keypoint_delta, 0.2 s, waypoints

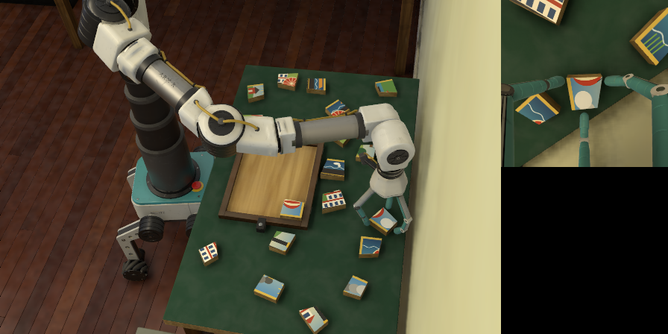R 200 1331 853, 0 100 0, 99 0 14, 70, tips 0 -41 199, 36 21 199, -36 20 200. Base. Camera 1354, -8 78 62, 99 10 0

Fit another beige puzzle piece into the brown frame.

R500500500508501501492501499t500505500i495497500m505498500 B500500500
